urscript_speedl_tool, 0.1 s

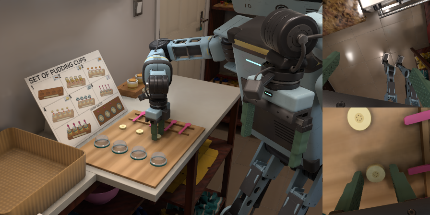R 1 673 1176, 0 100 1, 48 -1 88, 42. L 209 335 557, 0 100 0, -51 0 86, 110. Base. Camera 1560, 1 43 90, 100 -2 0

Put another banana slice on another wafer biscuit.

speedl(in_tool([0.000, 0.000, 0.000, 0.00, 0.00, 0.00]), a=5) # right
rq_move(158) # right
speedl(in_tool([0.000, 0.000, 0.000, 0.00, 0.00, 0.00]), a=5) # left
rq_move(0) # left
set_base([0.000, 0.000, 0.00])
